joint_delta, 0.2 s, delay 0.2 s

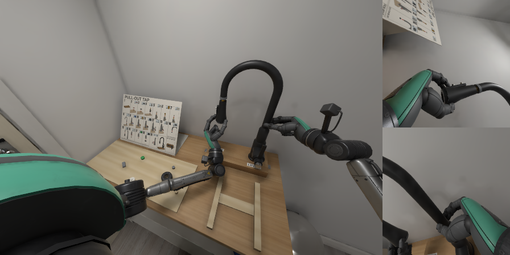R joints 43 19 -32 92 46 -43 65, 629 22 1032, 15 90 -40, 99 -16 2, 19, tips 25 31 123, 22 65 125, 8 64 124, -10 43 56, -22 42 51. L joints 29 25 -46 81 -95 -73 -128, 594 213 1021, 69 -22 69, -31 -95 0, 41, tips 14 -19 124, 23 -74 126, 6 -75 125, -10 -42 56, -22 -42 51. Torso joints 270. Base. Head 32 31. Camera 119 48 1340, 67 46 -59, 53 -84 -5

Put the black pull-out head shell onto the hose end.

R502497500499497496506485t505541477i498477491m497479490r500500500l500500500 L499504504514505505490485t504471492i498515497m501514496r500499500l501500500 B500500500
